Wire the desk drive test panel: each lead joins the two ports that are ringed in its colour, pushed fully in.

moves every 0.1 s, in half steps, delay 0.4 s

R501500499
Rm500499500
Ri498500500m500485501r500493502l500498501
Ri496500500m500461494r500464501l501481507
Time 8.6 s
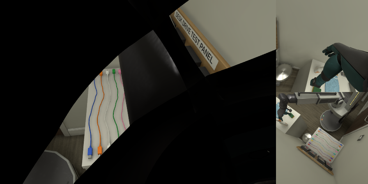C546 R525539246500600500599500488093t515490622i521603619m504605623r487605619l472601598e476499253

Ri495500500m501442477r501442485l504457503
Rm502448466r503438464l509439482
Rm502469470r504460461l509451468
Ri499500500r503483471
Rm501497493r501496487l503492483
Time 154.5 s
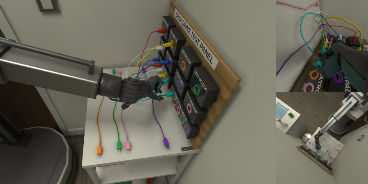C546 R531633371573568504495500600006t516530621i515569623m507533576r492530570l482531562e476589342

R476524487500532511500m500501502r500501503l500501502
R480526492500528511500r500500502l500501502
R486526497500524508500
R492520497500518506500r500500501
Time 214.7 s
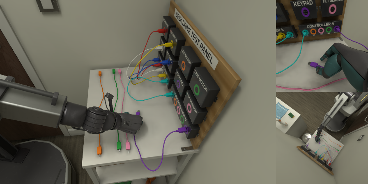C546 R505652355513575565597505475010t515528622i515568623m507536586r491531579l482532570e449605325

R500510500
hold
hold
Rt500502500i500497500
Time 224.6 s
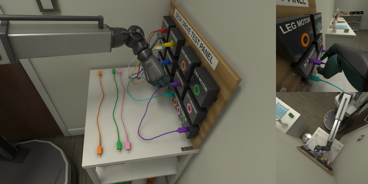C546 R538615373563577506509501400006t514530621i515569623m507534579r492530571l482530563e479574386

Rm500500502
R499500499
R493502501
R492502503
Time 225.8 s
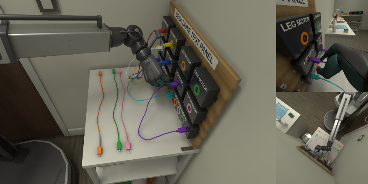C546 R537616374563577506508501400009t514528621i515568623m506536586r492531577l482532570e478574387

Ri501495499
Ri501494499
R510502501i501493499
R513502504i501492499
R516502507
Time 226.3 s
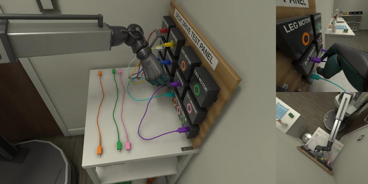C546 R538615374563577506508501400010t514528621i515571623m506536586r492531577l481532570e479574387

R517504508i501491499
R518504507i502489499
hold
Ri502485499
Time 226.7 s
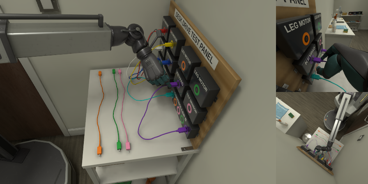C546 R538615375563577506508501400010t514528621i515571623m506536586r492531577l481532570e480574388

Ri503483498
Ri503482498
R517504508i503481498
R518504513i503480497
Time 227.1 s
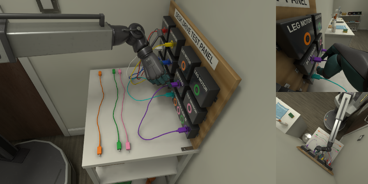C546 R539615375563577505507501400012t514528621i514575623m506536586r492531577l481532570e481574389

R521504516i503480497
R521506516i503482497
R521506513i503480497
R521506513
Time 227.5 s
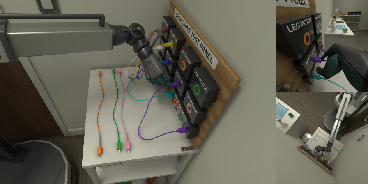C546 R539615375563577505506501400011t514528621i514573623m506536586r492531577l481532570e481574389

Ri504478496
hold
Ri504477496
R513504507t501500500i504478496m500501501r499500501l501501501
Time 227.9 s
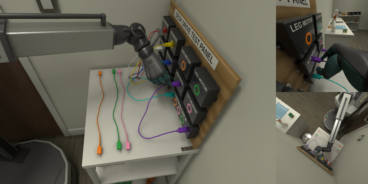C546 R539615376563577504506501400010t514528621i514571623m506536586r492531577l481532570e482574390

R499502496i504477496
R492500492
R489496497i503480496
R484490501i502485496
R477484500i501491497
R467474504497494503500i499503501
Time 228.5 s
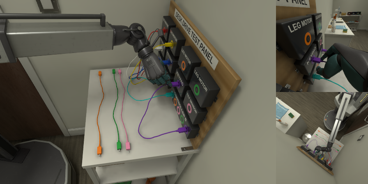C546 R539615375563577505506501400009t515528621i515567623m506536586r491531578l482532570e481574389

R455464517490486507500t500499500i497515503
R442454530484478510500i497517503
R432450537480474511500
R429448537477472514500
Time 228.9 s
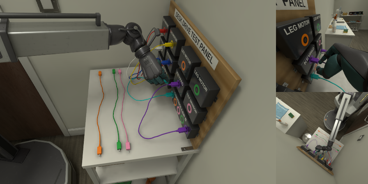C546 R536613375563577506509501400000t515528621i518549619m506537587r491532578l482532570e477572387

R428448535475472514500i500502500
R429452534475474514500
R435456531476476516500
R439462527476476516500
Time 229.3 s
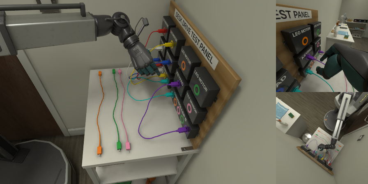C546 R524604380557582507523492403008t515528621i515566623m506537587r491532578l482532570e464564390

R445470521475476517500
R451480513476478518500
R456492504475478520500
R463504492475478520500
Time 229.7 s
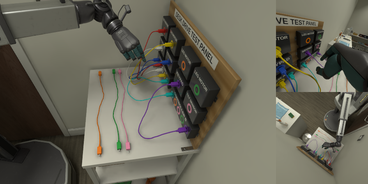C546 R508594388548588501542478412010t515527621i515567623m506537587r491532578l482532570e449556395

R469518480475478520500
R473534470475480520500
R479546459476480521500
R483554452476478521500
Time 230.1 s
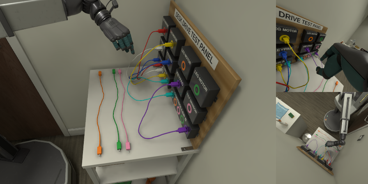C546 R497590391536593491560470426010t515527621i515567623m506537587r491532578l482532570e440551397

R484562445476478521500
R487568439475480520500
R489570438475480520500
R490572436475478520500
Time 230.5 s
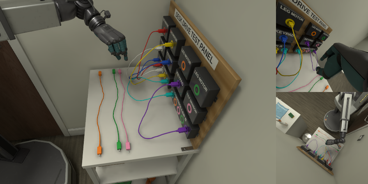C546 R490596385525594479575467442010t515527621i515567623m506537587r491532578l482532570e435556393

R491572438476478521500
R496572436475478520500
R500572438475478520500
R504572436475480520500
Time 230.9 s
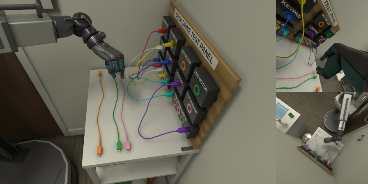C546 R487610372516592464587470461010t515527621i515567623m506537587r491532578l482532570e433567383

R510572436475480520500
R517572438473478518500
R524570439475478517500
R530566442475478517500
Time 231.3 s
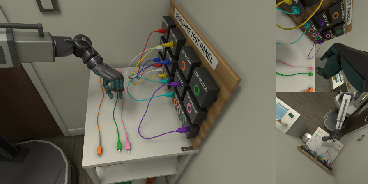C546 R485625359510586450596478481010t515527621i515567623m506537587r491532578l482532570e432579373

R534562443476480516500
R535552450480482514500
R531542460483486511500
R521526473487490507500
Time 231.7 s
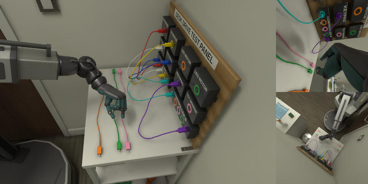C546 R488640345508576435599490499010t515527621i515567623m506537587r491532578l482532570e436593364

R511512486
hold
hold
hold
